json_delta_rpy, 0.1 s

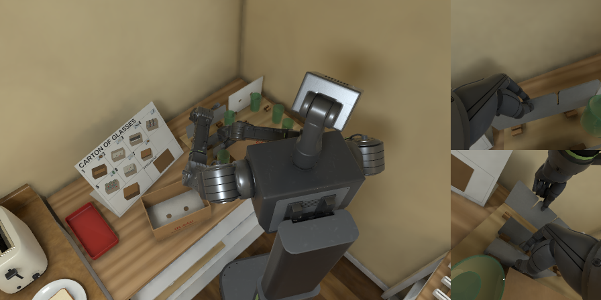R 547 110 946, 3 1 -100, 93 36 3, 12, tips 13 22 105, 13 56 105, 5 37 62, -8 34 56, -18 33 50. L 669 179 991, 22 -34 -91, -81 -59 2, 0, tips 14 -34 104, 15 -44 106, 5 -38 52, -9 -36 47, -18 -35 43. Base. Camera -378 305 2173, 58 -13 -81, -21 -98 0

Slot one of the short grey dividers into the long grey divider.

{}
